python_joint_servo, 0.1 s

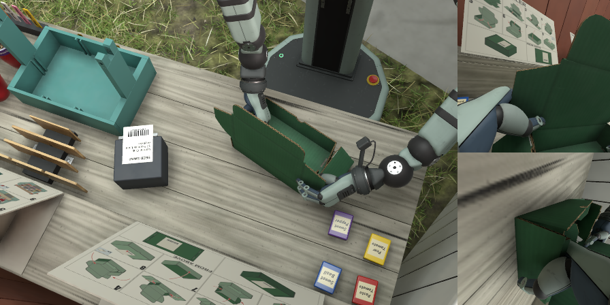R joints 119 -7 18 118 10 45 -79, 494 -92 26, 62 -42 -66, 32 91 -27, 17, tips 13 21 104, 18 52 106, 3 48 107, -9 39 52. L joints 84 40 55 75 -22 -23 -21, 596 91 93, -14 -90 -42, -98 19 -7, 0, tips 12 -35 104, 19 -44 105, 6 -44 105, -8 -37 47. Torso joints 675. Base. Camera 920 149 1111, -30 -22 -93, -36 93 -10
right.servo_j([2.082, -0.129, 0.317, 2.061, 0.174, 0.779, -1.375])
right.gripper.move(0.017)
right.move_thumb(0.013, 0.021, 0.104)
right.move_index(0.018, 0.052, 0.106)
right.move_middle(0.003, 0.048, 0.107)
right.move_ring(-0.009, 0.039, 0.052)
left.servo_j([1.466, 0.703, 0.962, 1.303, -0.391, -0.403, -0.362])
left.gripper.move(0.000)
left.move_thumb(0.012, -0.035, 0.104)
left.move_index(0.019, -0.044, 0.105)
left.move_middle(0.006, -0.044, 0.105)
left.move_ring(-0.008, -0.037, 0.047)
torso.move(0.675)
base.move(0.000, 0.000, 0.000)

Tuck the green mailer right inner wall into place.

right.servo_j([2.042, -0.162, 0.333, 2.046, 0.265, 0.837, -1.302])
right.gripper.move(0.002)
right.move_thumb(0.014, 0.023, 0.104)
right.move_index(0.018, 0.048, 0.106)
right.move_middle(0.003, 0.045, 0.105)
right.move_ring(-0.009, 0.039, 0.051)
left.servo_j([1.460, 0.700, 0.961, 1.298, -0.389, -0.405, -0.361])
left.move_thumb(0.015, -0.062, 0.089)
left.move_index(0.015, -0.026, 0.095)
left.move_middle(0.004, -0.029, 0.095)
